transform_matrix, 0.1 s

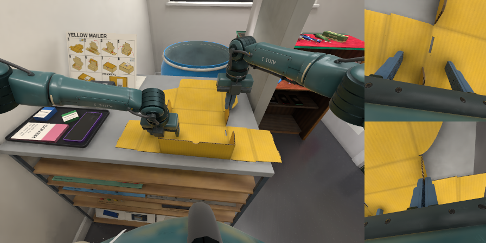R 615 -119 930, 1 -1 -100, -1 -100 1, 3. L 509 114 868, 38 0 -92, 0 -100 0, 84. Base. Head 6 43. Camera 110 8 1301, 73 7 -68, 10 -100 0
right matrix: 1.000 -0.005 0.009 0.615 -0.005 -1.000 -0.006 -0.119 0.009 0.006 -1.000 0.930; gripper: 0.003
left matrix: 0.924 0.001 0.383 0.509 0.001 -1.000 -0.002 0.114 0.383 0.003 -0.924 0.868; gripper: 0.084
base: 0.000 0.000 0.000
head: 0.100 0.749

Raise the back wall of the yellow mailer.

right matrix: 1.000 0.007 -0.003 0.595 0.007 -1.000 -0.006 -0.118 -0.003 0.006 -1.000 0.936; gripper: 0.004
left matrix: 0.924 0.012 0.383 0.509 0.009 -1.000 0.010 0.116 0.383 -0.006 -0.924 0.856; gripper: 0.085
head: 0.101 0.750
